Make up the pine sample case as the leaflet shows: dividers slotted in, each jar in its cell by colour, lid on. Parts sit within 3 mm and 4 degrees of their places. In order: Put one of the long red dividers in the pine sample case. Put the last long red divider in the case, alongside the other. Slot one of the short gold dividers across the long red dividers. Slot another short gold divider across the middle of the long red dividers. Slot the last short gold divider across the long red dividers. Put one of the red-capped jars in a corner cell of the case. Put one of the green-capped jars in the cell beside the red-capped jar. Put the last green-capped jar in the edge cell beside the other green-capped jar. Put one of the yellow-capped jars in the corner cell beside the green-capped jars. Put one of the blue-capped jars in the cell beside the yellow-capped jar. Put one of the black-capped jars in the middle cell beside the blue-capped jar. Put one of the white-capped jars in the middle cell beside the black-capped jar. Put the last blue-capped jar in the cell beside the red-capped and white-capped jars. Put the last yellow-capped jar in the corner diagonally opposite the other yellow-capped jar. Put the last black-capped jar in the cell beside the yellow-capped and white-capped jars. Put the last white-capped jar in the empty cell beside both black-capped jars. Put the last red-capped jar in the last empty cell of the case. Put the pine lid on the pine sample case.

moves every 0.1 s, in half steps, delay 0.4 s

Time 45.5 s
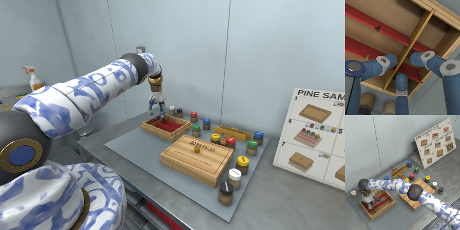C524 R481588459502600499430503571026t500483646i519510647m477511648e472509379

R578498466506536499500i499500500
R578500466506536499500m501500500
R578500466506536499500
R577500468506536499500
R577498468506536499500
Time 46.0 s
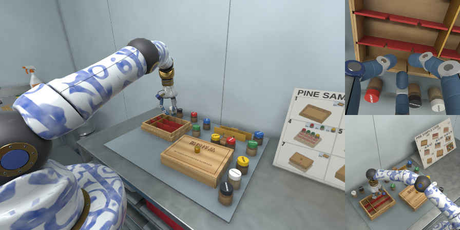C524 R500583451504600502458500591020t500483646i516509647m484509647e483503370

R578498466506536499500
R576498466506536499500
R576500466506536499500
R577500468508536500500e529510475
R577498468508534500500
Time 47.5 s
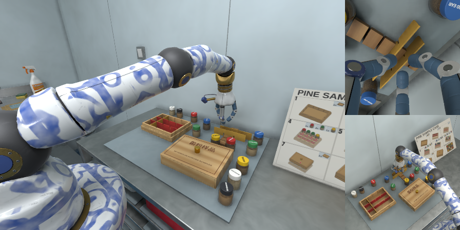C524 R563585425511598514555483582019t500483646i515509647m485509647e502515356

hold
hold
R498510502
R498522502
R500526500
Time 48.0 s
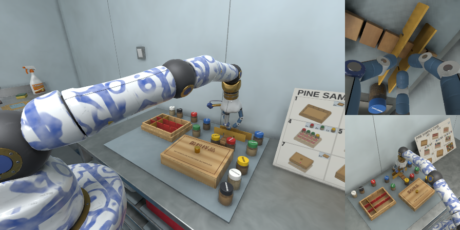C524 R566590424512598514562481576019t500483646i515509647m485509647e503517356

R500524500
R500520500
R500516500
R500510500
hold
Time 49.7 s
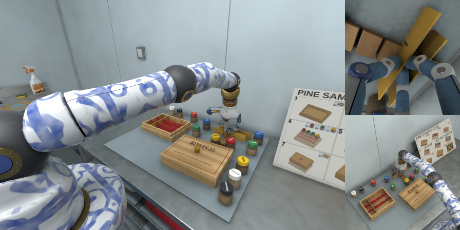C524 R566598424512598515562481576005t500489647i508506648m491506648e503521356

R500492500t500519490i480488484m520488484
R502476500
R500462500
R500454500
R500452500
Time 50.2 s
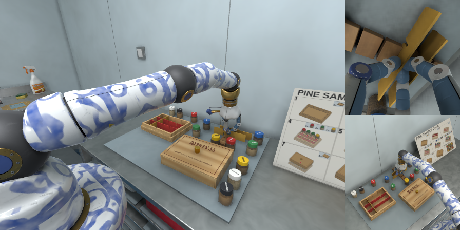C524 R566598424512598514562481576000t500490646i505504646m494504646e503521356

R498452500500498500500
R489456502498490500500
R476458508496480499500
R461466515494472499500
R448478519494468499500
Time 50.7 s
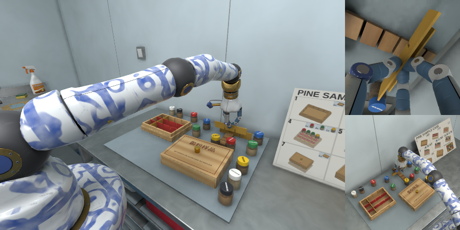C524 R566587424512598515562481576000t500490647i505504646m495504646e502515356

R439488521494466499500e493466495
R434494524492464499500e490476498
R434498524492464499500e489480506
R434500524494466501500
R435500522494466501500
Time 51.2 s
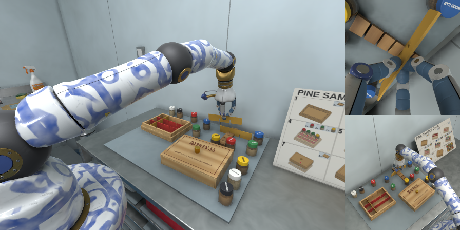C524 R556579427510599513542484589000t500490647i505504646m495504646e500505355

R436500525494466501500
R436500525494466501500
R434500524494464501500
R434498524496464501500
R436498525496466501500
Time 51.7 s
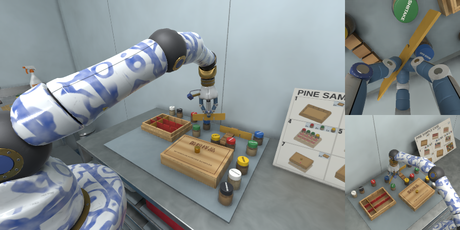C524 R538578434508599510510489599000t500490647i505504646m495504646e496500357

R437500523496466501500
R435500522496464501500
R434500524496464501500
R434500524496466501500
R436500525496466501500
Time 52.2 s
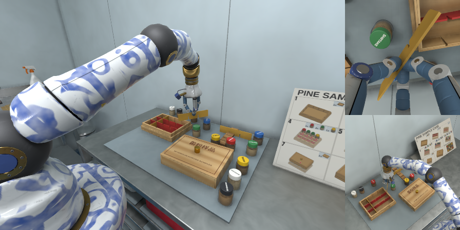C524 R520578440504600507477494597000t500490647i505504646m495504646e491498361

R437500523496466501500
R434500524497464504500e484512519
R436500525497464504500
R448508519498470502500
R461518513498476502500
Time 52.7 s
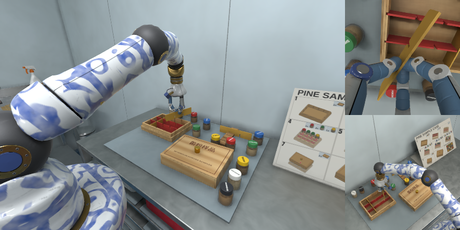C524 R502578447501600504446497584000t500490647i505504646m495504646e485498366

R478524508500484502500
R493528505
R500522500500498500500
hold
R500502500
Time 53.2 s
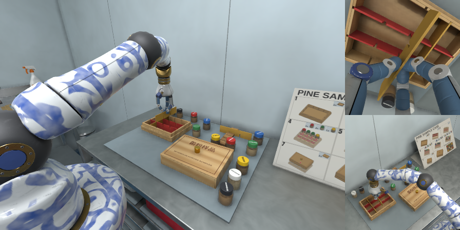C524 R488581452498600502425498566000t500490647i505504646m495504646e481502371

R500500500
hold
R500502500498502498500
R500508502497502495500
R500512502497502495500
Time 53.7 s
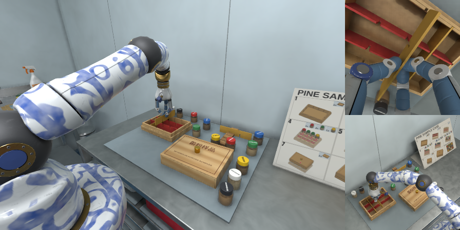C524 R488585452498600502424497565000t500490647i505504646m495504646e481503372

R500510500
R502506498
R500506500
R500506500
R500506500
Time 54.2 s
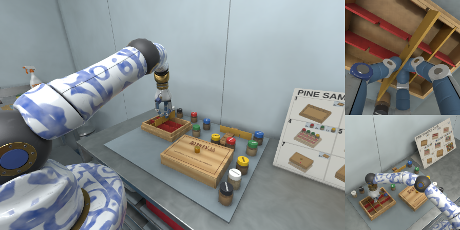C524 R488587452501600500425501566000t500490647i505504646m495504646e480505373

R500508500
R500508500
R500506500
hold
hold
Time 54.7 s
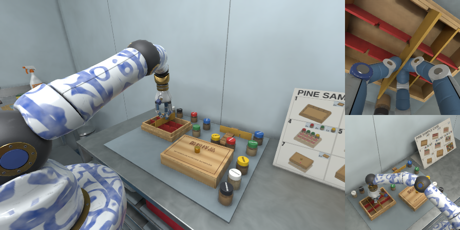C524 R488589452501600500425501566000t500490647i505504646m495504646e480506373

R500492500
R500484500
R500478500
R502480500
R500490500505500497500
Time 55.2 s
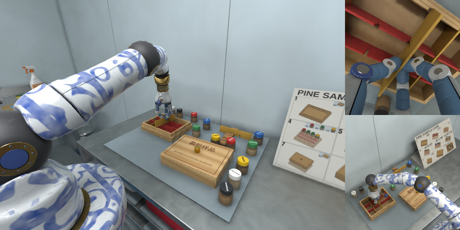C524 R488589452501600500425501566000t500490647i505504646m494504646e480506374

R498500498510500492500
R498502498510498490500
R496502497507498493500
R498502500505500497500
R500500498502500498500
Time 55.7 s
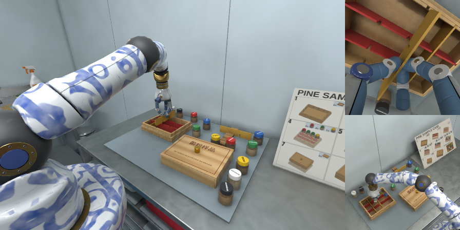C524 R488586452504600503425501566000t500490647i505504646m495504646e480501371

hold
R500498500
hold
R500500502495500503500
R502502500491500506500
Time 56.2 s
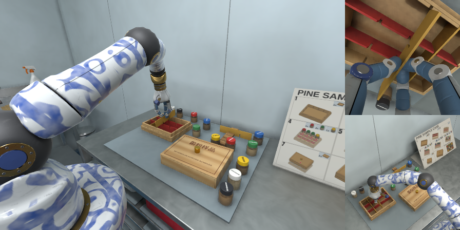C524 R488586452507599507424501565000t500490647i505504646m495504646e481498370

R502504500489500506500
R502502500491500506500
hold
hold
R500500500
hold
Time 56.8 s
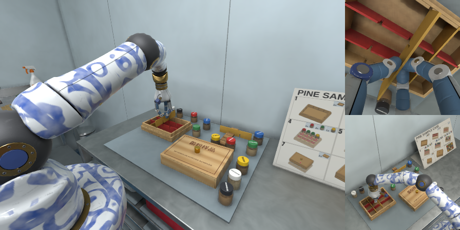C524 R488586452503600501424502565000t500490647i505504646m495504646e479504373

hold
R500502500
R500504500498500500500
R500506500
R498506500
R498506500
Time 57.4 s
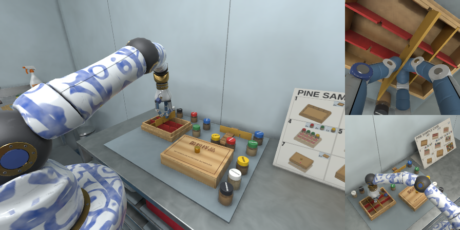C524 R488587452502600500424502565000t500490647i505504646m495504646e479504373

R500508500
R500508500
R498508498
hold
hold
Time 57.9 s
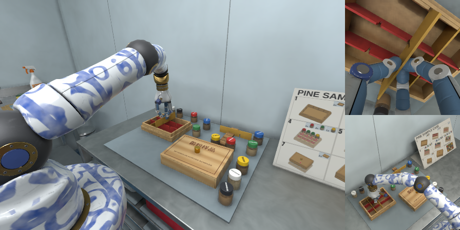C524 R488589452503600499424503565000t500490647i505504646m494504646e479506374

hold
R500508500
R500518500
R500524500
R500522500
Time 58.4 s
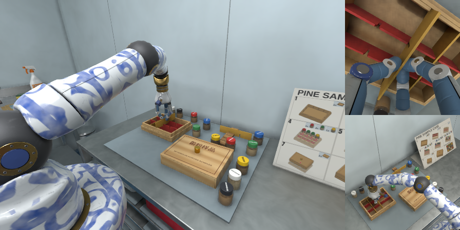C524 R488590452503600499424503565000t500490647i505504646m495504646e479506374

R500518500
R500512502
hold
hold
R500500500
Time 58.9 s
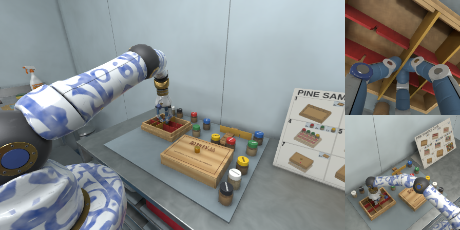C524 R488595452503600499424503565000t500490647i505504646m495504646e479508375

hold
Rt500514493i485491490m515491490
Rt500505498i495497497m505497497
Rt500499500i501500500m499500500
Ri501500500m499501500
Rt500499499i501501499m499501499
Rt500498499i502501499m498501499
Rt500495499i505503500m495503500
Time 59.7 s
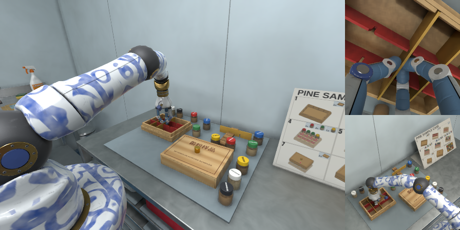C524 R488596452503600499424503565002t500489647i506504646m494504646e479509375

Rt500494500i507503501m494503501
Rt500497500m493503501
Ri506502501m492503502
R500498500i506503502m491503503
R500484500i507503502m491503503e505496495
R502466498502504500500i507503502m491503503
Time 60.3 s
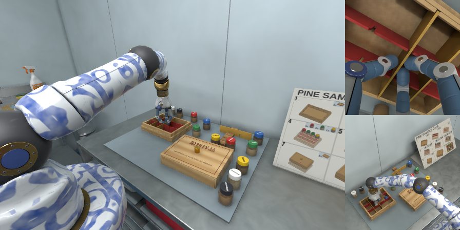C524 R488596452503600499424503565011t500482647i510507645m491507645e479509375

R515454495504516499500i502501500m495502501
R531448488505526497500i499499500m501500500
R550456483507532497500m503499499
R563472479507536497500m504499499
R574486477507536497500
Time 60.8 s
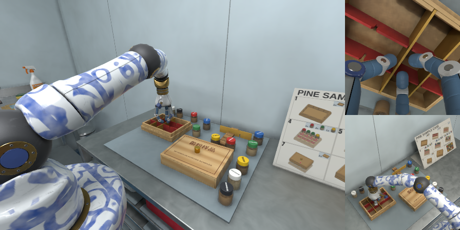C524 R489591452502600500426502567023t500482647i517510647m482510647e481505373

R576494476509536498500
R574498475509536498500m501499500
R574498477509536498500
R575500478511536498500
R576500476510536500500e527504475
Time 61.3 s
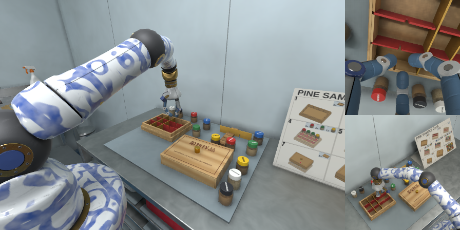C524 R505582447506600505451499587020t500482647i515509647m485509647e486499366

R576500476510536500500e527508477
R575500478510536500500e523508478
R574498475510534500500e520508479
R574500475510534500500
R575500478512536500500
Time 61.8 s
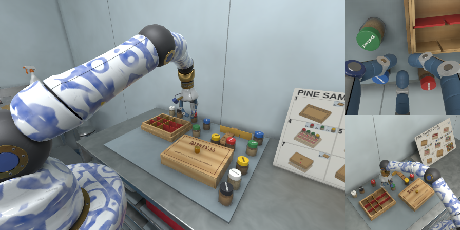C524 R526582441510599511484491598019t500482647i515509647m485509647e493499359

R576500476512536500500
R574498475512534502500
R576498476512534502500
R575500478512534502500
R574504477514536503500
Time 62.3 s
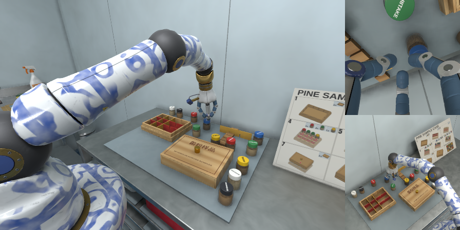C524 R546583435514598517517481597019t500482647i515509647m485508647e499503355

R567514478514534503500
R558526483512530502500
R536532491508522501500
R515528497504514501500
R504516499502506498500
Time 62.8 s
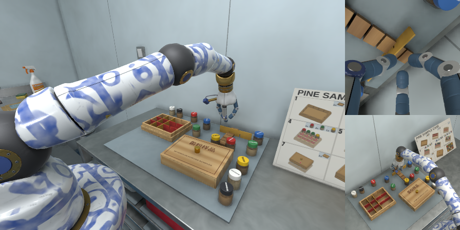C524 R567583429518596522548472583019t500482647i515509647m485508647e503512354

hold
hold
hold
R498512500
R496522499500500502500
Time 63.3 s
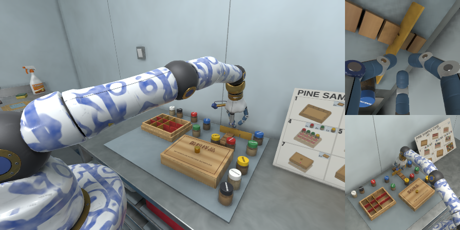C524 R573590427520595524560468573019t500482647i515509647m485508647e504518354

R498526502
R500524502
R500520500
R500516500
R500510500
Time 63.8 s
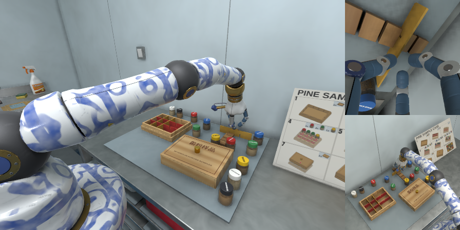C524 R573593427520595524560469573019t500482647i515509647m485508647e504520354

hold
hold
hold
Rt500505500i495497500m504497500
hold
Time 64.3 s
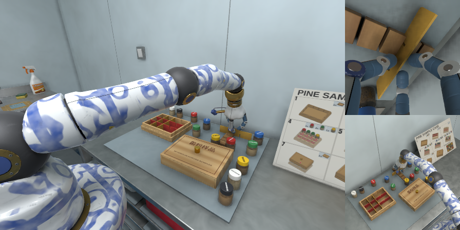C524 R573597427520595524560469573019t500482647i515509647m485508647e504522355

Rt500505500i495497500m505497500
Rt500505500i495497500m505498500
Rt500505500i495497500m505498500
Rt500500499i494497499m505497499
Rt500499499i494496499m506496499
Rt500508496i491494494m509494494
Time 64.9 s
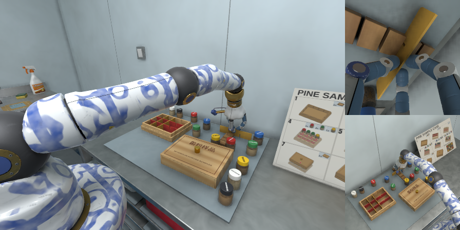C524 R573597427520595524560469573009t500487647i511506647m489506647e504522355

Rt500516493i484490488m515491489
Rt500520489i479488482m521488483
R500490500t500519490i479488484
R500476500i480488484m519488485
R500464500
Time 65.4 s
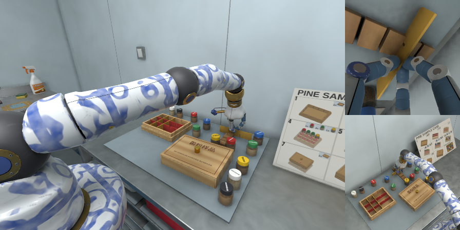C524 R573597427520595524560469573001t500488647i506504647m494504647e504522355

R500456500
R500452500500498500500
R498454500498496500500
R491456502496490499500
R477458504492482499500
